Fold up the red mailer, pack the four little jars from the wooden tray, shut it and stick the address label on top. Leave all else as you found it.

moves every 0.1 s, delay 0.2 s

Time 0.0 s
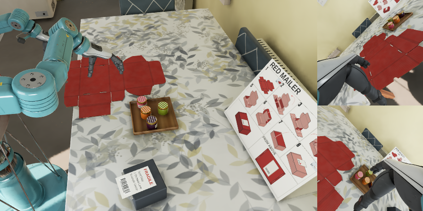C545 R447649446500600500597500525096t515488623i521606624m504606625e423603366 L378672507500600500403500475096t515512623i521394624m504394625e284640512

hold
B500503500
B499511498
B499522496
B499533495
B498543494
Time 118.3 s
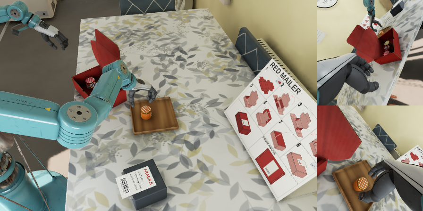C545 R482681437495600498587506549059t515510624i521584625m504584625e446619355 L379665516517598513403514522030t515476624i521431625m504431625e278629509

hold
hold
R500509501
R501518501
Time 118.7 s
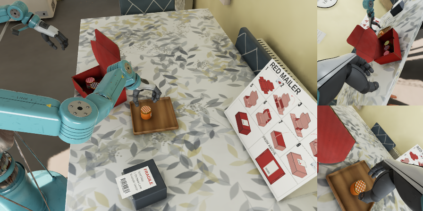C545 R484682438496600498588505547059t515510624i521584625m504584625e446619358 L379665516517598513403514522030t515476624i521431625m504431625e278629509

R501526501
R500528501
R500525501
R500520500
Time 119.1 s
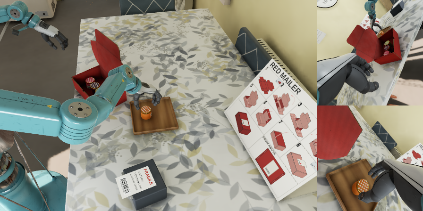C545 R485688438496600498588505547059t515510624i521584625m504584625e445622359 L379665516517598513403514522030t515476624i521431625m504431625e278629509

R500511500
hold
hold
Rt500504500i500497500m500498500
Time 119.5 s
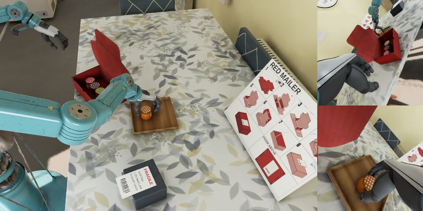C545 R485697439496600498588505547059t515510624i521584625m504584625e443626361 L379665516517598513403514522030t515476624i521431625m504431625e278629509

R500500500t500509500i500491500m500492500
Rt500513500i500488500m500488500
Rt500507500i500493500m500492500
Ri500499500m500502500
Rt500508498i500497499m500503499
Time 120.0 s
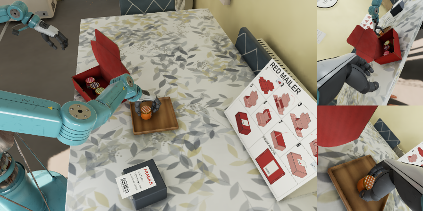C545 R485697439496600498588505547045t516516624i521577625m504577625e443626361 L379665516517598513403514522030t515476624i521431625m504431625e278629509

Rt501516496i500492498m500499499
Ri500491498
Rt501516496i500486497m501492499
Rt501515497i499485497
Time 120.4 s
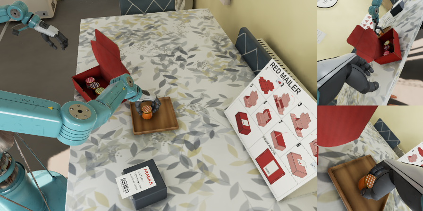C545 R485697439496600498588505547040t515521624i521575625m504577624e443626361 L379665516517598513403514522030t515476624i521431625m504431625e278629509

Rt501516497
hold
Rt502518496m500495499
R500499500
